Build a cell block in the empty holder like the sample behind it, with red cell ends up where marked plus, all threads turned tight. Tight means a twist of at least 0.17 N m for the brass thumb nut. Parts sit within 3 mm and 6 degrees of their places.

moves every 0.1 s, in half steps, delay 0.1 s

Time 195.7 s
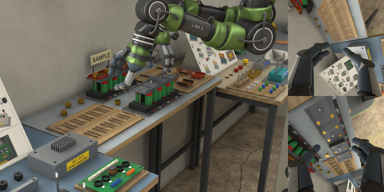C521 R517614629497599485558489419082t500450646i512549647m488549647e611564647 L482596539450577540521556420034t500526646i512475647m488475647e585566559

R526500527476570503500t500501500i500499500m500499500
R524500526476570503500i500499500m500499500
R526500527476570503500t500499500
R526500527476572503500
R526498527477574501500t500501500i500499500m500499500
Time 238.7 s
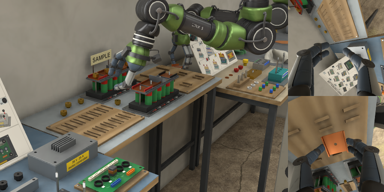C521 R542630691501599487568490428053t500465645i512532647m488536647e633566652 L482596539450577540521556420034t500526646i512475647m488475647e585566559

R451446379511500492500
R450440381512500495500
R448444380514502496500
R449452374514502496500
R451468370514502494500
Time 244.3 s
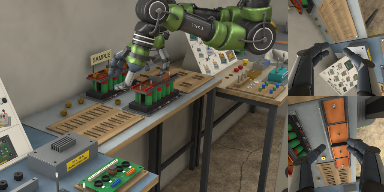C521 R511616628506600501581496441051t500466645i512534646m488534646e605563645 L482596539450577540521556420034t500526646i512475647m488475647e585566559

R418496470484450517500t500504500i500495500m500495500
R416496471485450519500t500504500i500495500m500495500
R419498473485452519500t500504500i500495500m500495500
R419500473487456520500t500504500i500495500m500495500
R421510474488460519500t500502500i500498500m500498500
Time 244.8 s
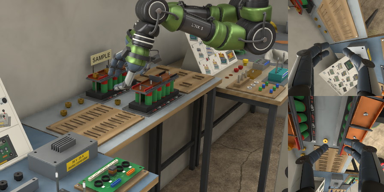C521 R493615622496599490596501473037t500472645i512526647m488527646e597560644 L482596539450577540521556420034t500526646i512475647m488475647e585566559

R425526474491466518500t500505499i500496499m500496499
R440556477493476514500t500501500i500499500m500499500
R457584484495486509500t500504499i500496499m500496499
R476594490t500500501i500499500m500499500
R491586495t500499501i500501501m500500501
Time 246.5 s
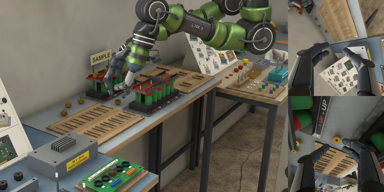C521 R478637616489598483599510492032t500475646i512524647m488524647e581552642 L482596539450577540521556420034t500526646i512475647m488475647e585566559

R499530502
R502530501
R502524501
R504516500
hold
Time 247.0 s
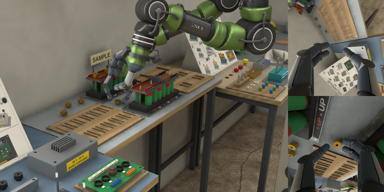C521 R478643616488598483599511492032t500475646i512524647m488524647e577549641 L482596539450577540521556420034t500526646i512475647m488475647e585566559

hold
hold
Rt500505500i500495500m500495500
R502500501i500494500m500494500
Rt500505500m500494500
Rt500505500i500494500m500494500
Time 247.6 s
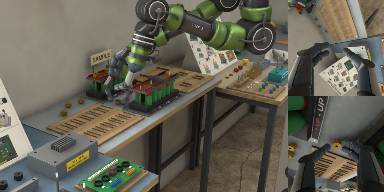C521 R478643616488598483599511492026t500478646i512521647m488521647e576548641 L482596539450577540521556420034t500526646i512475647m488475647e585566559

Rt500505500i500494500m500494500
Rt500505500i500494500m500494500
Rt500500499i500499499m500494499
Rt500503499i500496499m500497499
Rt500507497i500494497m500496498
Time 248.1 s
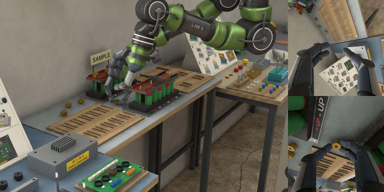C521 R478643616488598483599511492017t500482646i512517648m488514648e576548641 L482596539450577540521556420034t500526646i512475647m488475647e585566559

Rt500510497i500493498m500495498
R502496501t500508497i500494498m500496498
R502488501t500507498
R504474502
R504446502m500495498
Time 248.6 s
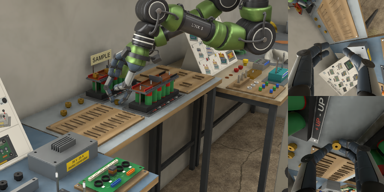C521 R477643616488598483599511492015t500483645i512516647m488514647e576548641 L482596539450577540521556420034t500526646i512475647m488475647e585566559

R504416500
R511390501
R522380500
R546388504498504499500t500508497i500492497m500494498
R568408504500508500500t500509497
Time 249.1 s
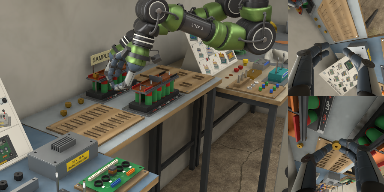C521 R479626617488598483599511492015t500483645i512516647m488514647e585555643 L482596539450577540521556420034t500526646i512475647m488475647e585566559

R590436505500514500500m500493498
R604456505500518500500
R609472508500520500500i500491497m500493497
R607478507500520500500
R589486506498518499500
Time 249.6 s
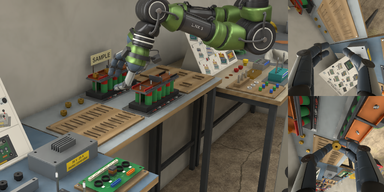C521 R496613617486598484598511483014t500483645i512516647m488514647e605563646 L482596539450576540521556420034t500526646i512475647m488475647e585566559

R568492504499514497500
R541500504
R520506501
R509508500
hold
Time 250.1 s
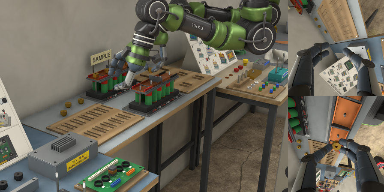C521 R509611618485598485596510474014t500483645i512516647m488514646e616565649 L482596539450577540521556420034t500526646i512475647m488475647e585566559

hold
hold
hold
R502500501502500496500
R501502498507500490500
R501504498509500487500
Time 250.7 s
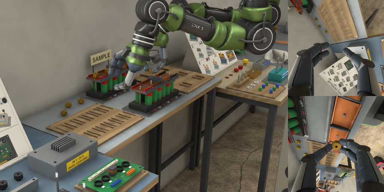C521 R509612618486598485596510474014t500483645i512516647m488514646e616565649 L482596539450577540521556420034t500526646i512475647m488475647e585566559

R501508498
R503510499
R503512499
R504512502
R504512502
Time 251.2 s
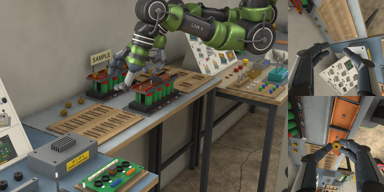C521 R509614618492599489597505474014t500483645i512516647m488514646e613564647 L482596539450577540521556420034t500526646i512475647m488475647e585566559

R504512502
R502512501
R502512501
R502512501
R504510502
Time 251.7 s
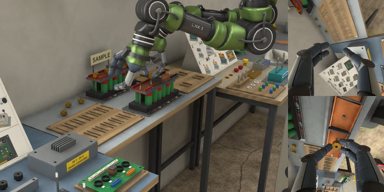C521 R509617618492599489597505474014t500483645i512516647m488514646e613564647 L482596539450577540521556420034t500526646i512475647m488475647e585566559

R504510502
R502512501
R502512501
R503512499
R503512499
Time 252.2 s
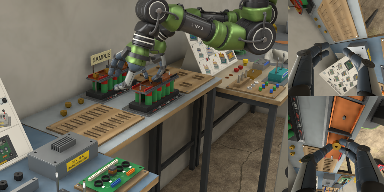C521 R509620618492599489597505474014t500483645i512516647m488513646e613564647 L482596539450577540521556420034t500526646i512475647m488475647e585566559

R503510499
hold
hold
R504498502
hold
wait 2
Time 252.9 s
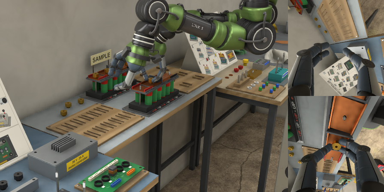C521 R509621618492599489597505474014t500483645i512516647m488513646e613564647 L482596539450577540521556420034t500526646i512475647m488475647e585566559

hold
hold
R504500500500542500500
R504500500500586500500
R504500500500620500500
R504500500502634501500
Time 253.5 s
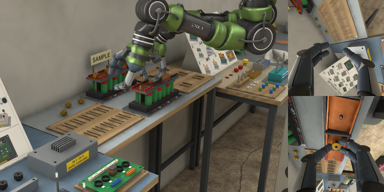C521 R509622618491599491590504457014t500483645i512515647m488513646e611564646 L482596539450577540521556420034t500526646i512475647m488475647e585566559

R504500500502638501500
R504498500503634499500t500507498i500494498m500496499
R503498499502598488500t500503499i500498499m500498499
R500496500498554474500t500499500i500501500m500501500
R501494498496510473500t500498500i500502500m500502500
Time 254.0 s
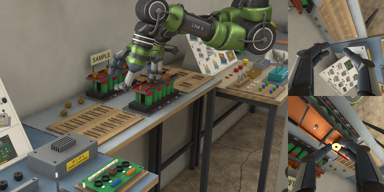C521 R509622618488599502520504402015t500483645i512515647m488514646e597559637 L482596539450577540521556420034t500526646i512475647m488475647e585566559

R504494497496482482500t500500499i500500499m500501500
R506494494499458493500t500499500i500501500m500501500
R508494493498440499500t500498500i500503500m500503500
R508494493500430500500t500488500i500513500m500513500
R510496494500426500500t500495499i500504500m500505500
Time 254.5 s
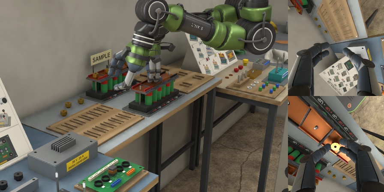C521 R510621617500600500531500405021t500478646i512517647m488516646e594557636 L482596539450577540521556420034t500526646i512475647m488475647e585566559

R509498496503426504500t500489499i500510500m500511500
R511500497505426507500t500498500i500504500m500505500
R517504502511436513500t500492500i500511500m500512500
R523508508518450521500t500499500i500505500m500505500
R533514511524470531500t500493500i500509500m500510500
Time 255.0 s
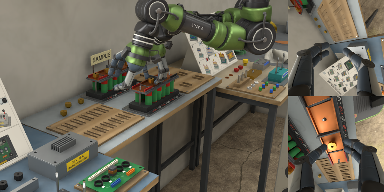C521 R511621616497600503575504434043t500468645i512529647m488528647e604562641 L482596539450577540521556420034t500526646i512475647m488475647e585566559

R540520510530484541500t500498500i500503500m500504500
R546524504533494549500t500492500i500508500m500508500
R549528497534498552500t500497500i500503500m500503500
R550528483534500552500t500492500i500508500m500508500
R544526469531500548500
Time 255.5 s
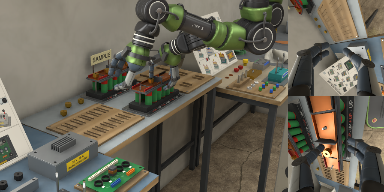C521 R519625618469592522577538449061t500460645i512538647m488538647e619565646 L482596539450577540521556420034t500526646i512475647m488475647e585566559

R527520458523498537500
R506510451516498526500t500498500m500502500
R480504456
R461502466
R453500491
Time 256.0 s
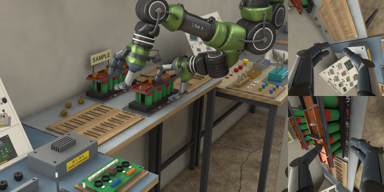C521 R522629610446577536564564458071t500455645i512543647m488544647e618565641 L482596539450577540521556420034t500526646i512475647m488475647e585566559

R452500513
R465500536
R485500551t500495501
R512500554t500494501
R537502546t500495500
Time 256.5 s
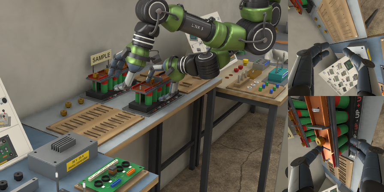C521 R514629610446576535564565459068t500458645i512543647m488544647e614564638 L482596538450576540521556420034t500526646i512475647m488475647e585566559

R551500523
R554500497t500504500
R538500470t500506500
R517500455t500508500
R488500453t500508500
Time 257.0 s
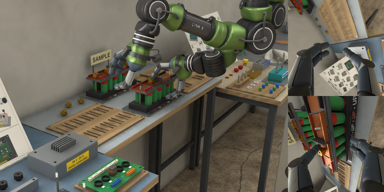C521 R521629615446576536563565458077t500450646i512543647m488544647e620565643 L482596539450577540521556420034t500526646i512475647m488475647e585566559

R467498455t500509500
R447498468t500510500
R435502486
R453506525
R477504547t500494501
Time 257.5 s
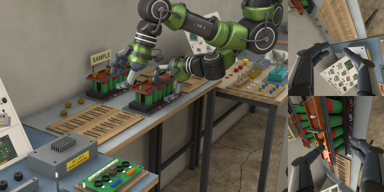C521 R517628608445575536562566457062t500464644i512543647m488544647e614563637 L483596539449576540521556420034t500526646i512475647m488475647e585566559

R510502553t500493501
R537500549t500492501
R557502533t500495500
R558500501
R540500471t500505500
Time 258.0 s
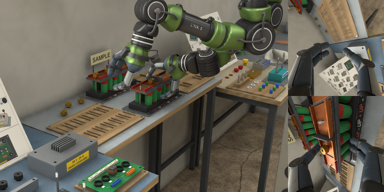C521 R517629616446576536564565458076t500450646i512543647m488544647e618565643 L482596539450577540521556420034t500526646i512475647m488475647e585566559

R516500452t500505500
R488500453t500504500
R465500459t500504500
R449502480
R450502510
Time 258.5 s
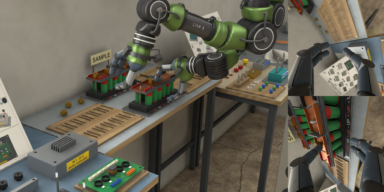C521 R521628609446576536563565457069t500458645i512543647m488544647e616564639 L483596539449576540521556420034t500526646i512475647m488475647e585566559

R466500534
R487500550t500496501
R515500553t500495501
R537500546t500495500
R551500523
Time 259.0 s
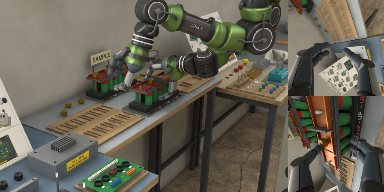C521 R513629613446576535564565459073t500454646i512543647m488544647e615564639 L482596539450577540521556420034t500526646i512475647m488475647e585566559

R552500496t500503500
R538500470t500505500
R517502455t500506500
R490500454t500507500
R469500464
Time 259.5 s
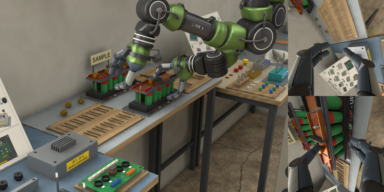C521 R522629614446576536563565458075t500451646i512543647m488544647e619565642 L482596539449576540521556420034t500526646i512475647m488475647e585566559

R455502487t500506500
R453504512
R465504536
R480504551
R493502548
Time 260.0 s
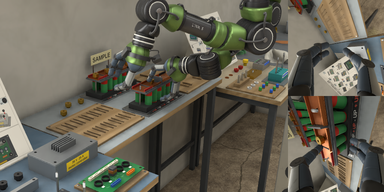C521 R514628609446576536563565458069t500458645i512543647m488544647e613563637 L482596538450576540521556420034t500526646i512475647m488475647e585566559

Rt500501500
R506502519t500501500
hold
hold
hold
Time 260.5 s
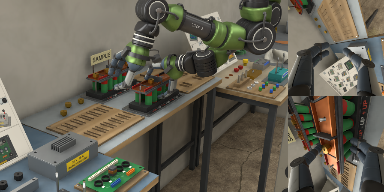C521 R513629616446576536564564458070t500456645i512543647m488544647e615564640 L482596539450577540521556420034t500526646i512475647m488475647e585566559

hold
hold
R503498499t500501501
hold
Rt500500501
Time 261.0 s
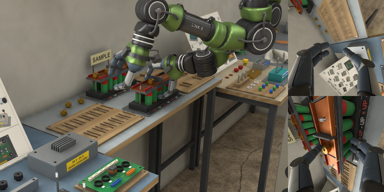C521 R513629615447577536564564458071t500456646i512543647m488544647e615564640 L482596539450577540521556420034t500526646i512475647m488475647e585566559

hold
Rt500500499
hold
R502500501
R510500503
R529500509t500501500
R545500508
R554500497
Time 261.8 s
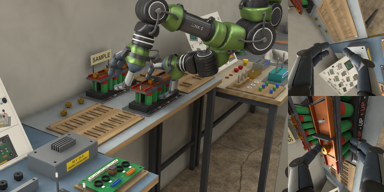C521 R515629616446577536564564458073t500453645i512543647m488544647e616564641 L482596539450577540521556420034t500526646i512475647m488475647e585566559

R547500480t500505500
R530500460t500507500
R505500453t500508500
R480500456t500508500
R462500473t500507500
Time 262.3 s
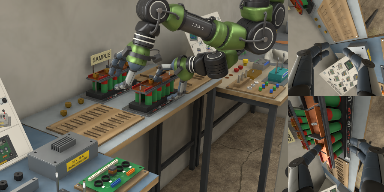C521 R522629612446576536563565457073t500453645i512543647m488544647e618565641 L482596539449576540521556420034t500526646i512475647m488475647e585566559

R452502497
R457502521
R476502542
R499502549t500501501
R526502550t500499501
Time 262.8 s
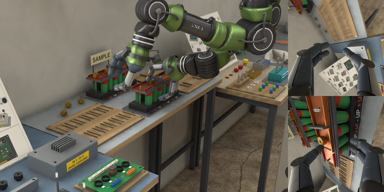C521 R513628611446576536564565458067t500459645i512543647m488544647e613563637 L482596538450576540521556420034t500526646i512475647m488475647e585566559

R544504537t500500501
R553504512t500502501
R546504486t500504500
R529504463t500505500
R504502454t500505500
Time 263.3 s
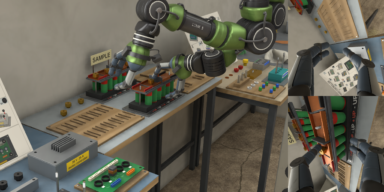C521 R521628615446576536564565458073t500454646i512543647m488544647e619565643 L482596539450577540521556420034t500526646i512475647m488475647e585566559

R479500455t500505500
R462500473
R452502497t500503500
R459504521
R476504542t500501500
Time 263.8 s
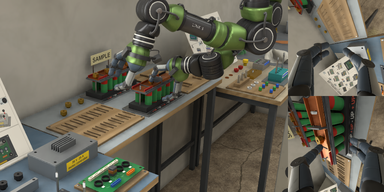C521 R516628608446576536563565458069t500457646i512543647m488544647e614564637 L482596539450576540521556420034t500526646i512475647m488475647e585566559

R499502549
R524502549t500499500
R545504535t500500499
R552504509t500503500
R545502483
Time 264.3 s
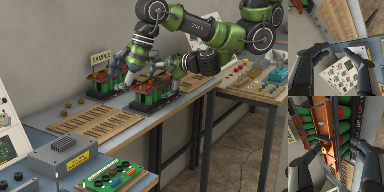C521 R517628616446576536564565458074t500453645i512543647m488544647e617565642 L482596539450577540521556420034t500526646i512475647m488475647e585566559

R527502462
R504500454t500505501
R479500458t500504500
R462502473t500503500
R454502498
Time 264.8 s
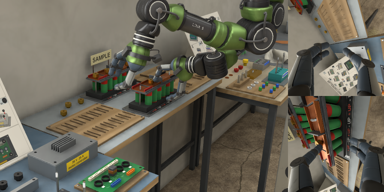C521 R520628609446576536563565458070t500456645i512543647m488544647e617564640 L482596539449576540521556420034t500526646i512475647m488475647e585566559

R458502523
R472502544
R485496551492502489500i500499500m500499500
R493486544480502469500
R496474529465502450500t500503500
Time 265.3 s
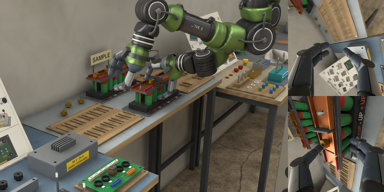C521 R513628614449579535566562457070t500457645i512543647m488543647e614564639 L482596539450577540521556420034t500526646i512475647m488475647e585566559

R493464514458500439500t500510499i500493499m500493499
R493462505455500435500t500518497i500487498m500486498
R489464503455498435500t500502500i500498500m500498500
R489468503461498445500t500501501i500498501m500499501
R491480504476498465500t500495502i500500501m500500501
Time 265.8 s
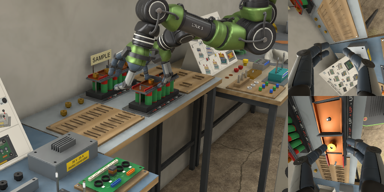C521 R512622616489599508582514444051t500467644i512536646m488535646e610564642 L482596539450577540521556420034t500526646i512475647m488475647e585566559

R495490504t500501500m500498500
R499496506t500511498i500492499m500491499
R499498506498494499500t500505500i500495500m500495500
R497498505500482500500i500495500m500495500
R495500504500472500500t500501501i500496500m500496500
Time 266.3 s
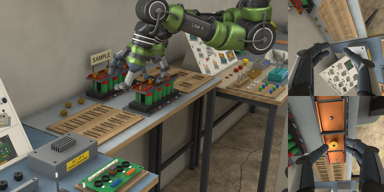C521 R510620617500600500584500446042t500472645i512531646m488530646e604562642 L482596539450577540521556420034t500526646i512475647m488475647e585566559

R498500504500466500500t500500501i500499500m500499500
R500500504500464500500t500508498i500495499m500495499
R501500503499462502500t500502500i500498500m500498500
R499502502499468502500t500505500i500496500m500496500
R499504502499480502500t500503501i500496501m500497501
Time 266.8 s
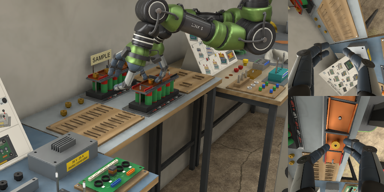C521 R509621618500600500595500468034t500475645i512526646m488526646e606563644 L482596539450577540521556420034t500526646i512475647m488475647e585566559

R499504502500490500500t500504500m500496500
R501504503t500503500i500495500m500496500
R502504501i500495500m500495500
R502506501t500510497i500492498m500493498
R504506500t500519492i500485495m500486495
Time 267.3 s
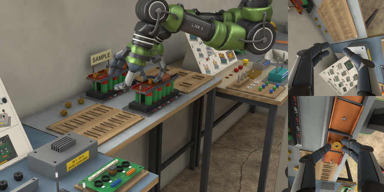C521 R509621618500600500597500475025t500479645i512521647m488522646e607563644 L482596539450577540521556420034t500526646i512475647m488475647e585566559

Rt500527486i500479491m500480492
R504500500t500522490i500483493m500486495
Rt500523489i500482493m500486495
Rt500522489
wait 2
R502500501500518500500
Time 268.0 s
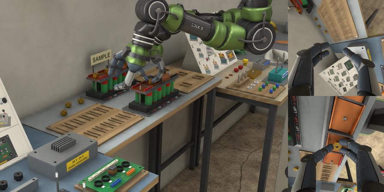C521 R509622618500600500597500475012t500486643i512516645m488514644e607563644 L482596539450577540521556420034t500526646i512475647m488475647e585566559

R502500501500534500500
R502500501500548500500
R502500501502552501500
R502500501502554501500
R502500501502554501500
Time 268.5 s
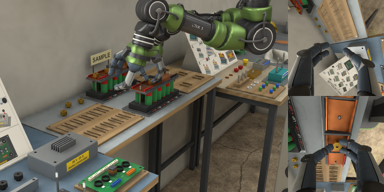C521 R509623618500600500589500454012t500486643i512516645m488515644e604562642 L482596539450577540521556420034t500526646i512475647m488475647e585566559

R502500501499554502500
R502500501499554502500
R502500501500554500500
R502500501500554500500i500482492m500485494
R502500501502554501500
